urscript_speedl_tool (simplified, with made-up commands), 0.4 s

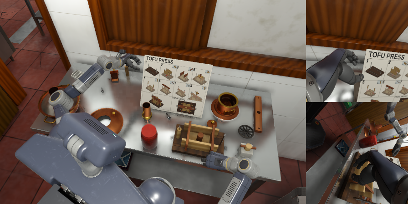R 271 1064 435, 6 91 42, -97 -4 23, 21, tips 15 29 124, 24 65 126, 7 65 125, -10 41 65, -21 39 59. L -105 920 998, 74 67 1, 0 0 -100, 36, tips 15 -21 125, 24 -72 125, 6 -72 125, -10 -40 66, -22 -39 60. Base. Camera 1179, -1 79 61, 100 2 0

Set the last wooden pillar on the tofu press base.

right: speedl(in_tool([0.000, 0.000, 0.000, 0.00, 0.00, 0.00]), a=5)
right: rq_move(199)
right: set_thumb([0.000, 0.000, 0.000])
right: set_index([0.000, 0.000, 0.000])
right: set_middle([0.000, 0.000, 0.000])
right: set_ring([0.000, 0.000, 0.000])
right: set_little([0.000, 0.000, 0.000])
left: speedl(in_tool([-0.083, -0.161, -0.057, 0.50, -0.02, -0.46]), a=5)
left: rq_move(159)
left: set_thumb([0.000, 0.000, 0.000])
left: set_index([0.000, 0.000, 0.000])
left: set_middle([0.000, 0.000, 0.000])
left: set_ring([0.000, 0.000, 0.000])
left: set_little([0.000, 0.000, 0.000])
set_base([0.000, 0.000, 0.000])
